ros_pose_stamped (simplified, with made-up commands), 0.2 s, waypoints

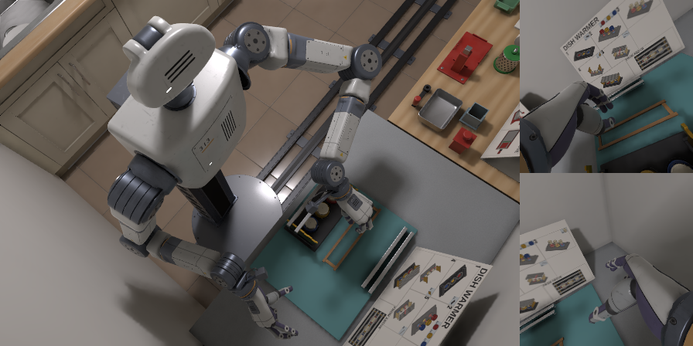R 471 -245 206, 57 42 -70, 58 -82 -2, 96, tips 15 -11 123, 23 104 125, 7 105 125, -10 40 66, -22 39 60. L 505 74 147, 15 -8 -99, -98 11 -16, 15, tips 15 -32 124, 24 -62 125, 7 -62 126, -10 -39 64, -21 -39 58. Base. Camera 510 -263 1421, -25 24 -94, 84 54 -9
right_pose: {position: {x: 0.4714, y: -0.2446, z: 0.2065}, orientation: {x: -0.881, y: -0.274, z: -0.365, w: 0.126}}
right_gripper: {position: 0.0960}
right_thumb: {thumb_x: 0.0148, thumb_y: -0.0109, thumb_z: 0.1234}
right_index: {index_x: 0.0233, index_y: 0.1040, index_z: 0.1249}
right_middle: {middle_x: 0.0066, middle_y: 0.1047, middle_z: 0.1254}
right_ring: {ring_x: -0.0101, ring_y: 0.0405, ring_z: 0.0661}
right_little: {little_x: -0.0215, little_y: 0.0387, little_z: 0.0597}
left_pose: {position: {x: 0.5049, y: 0.0738, z: 0.1468}, orientation: {x: -0.663, y: 0.743, z: -0.079, w: 0.031}}
left_gripper: {position: 0.0152}
left_thumb: {thumb_x: 0.0151, thumb_y: -0.0316, thumb_z: 0.1245}
left_index: {index_x: 0.0241, index_y: -0.0616, index_z: 0.1250}
left_middle: {middle_x: 0.0065, middle_y: -0.0621, middle_z: 0.1256}
left_ring: {ring_x: -0.0099, ring_y: -0.0395, ring_z: 0.0637}
left_little: {little_x: -0.0212, little_y: -0.0390, little_z: 0.0580}
base: {forward: 0.0000, left: 0.0000, turn_left: 0.000}

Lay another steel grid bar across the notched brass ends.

right_pose: {position: {x: 0.4712, y: -0.2444, z: 0.2067}, orientation: {x: -0.879, y: -0.278, z: -0.366, w: 0.127}}
right_thumb: {thumb_x: 0.0149, thumb_y: -0.0114, thumb_z: 0.1230}
right_index: {index_x: 0.0233, index_y: 0.1041, index_z: 0.1252}
right_middle: {middle_x: 0.0066, middle_y: 0.1049, middle_z: 0.1254}
right_ring: {ring_x: -0.0101, ring_y: 0.0406, ring_z: 0.0662}
right_little: {little_x: -0.0213, little_y: 0.0386, little_z: 0.0597}
left_pose: {position: {x: 0.5970, y: 0.0631, z: 0.1393}, orientation: {x: -0.663, y: 0.743, z: -0.082, w: 0.033}}
left_gripper: {position: 0.0156}
left_thumb: {thumb_x: 0.0147, thumb_y: -0.0319, thumb_z: 0.1247}
left_middle: {middle_x: 0.0064, middle_y: -0.0615, middle_z: 0.1255}
left_ring: {ring_x: -0.0099, ring_y: -0.0394, ring_z: 0.0654}
left_little: {little_x: -0.0207, little_y: -0.0391, little_z: 0.0584}
base: {forward: 0.0000, left: 0.0003, turn_left: 0.000}
